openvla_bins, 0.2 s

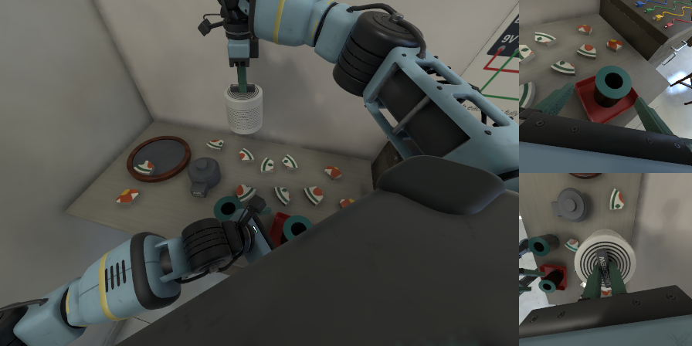R -47 -247 558, 0 63 78, 0 -78 63, 15. L 48 142 489, 67 10 74, 50 68 -54, 110. Base. Head -30 51. Camera 1351, 0 -63 -78

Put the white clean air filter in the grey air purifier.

128 128 128 128 128 128 1 95 116 134 127 111 110 255 128 128 128 128 128
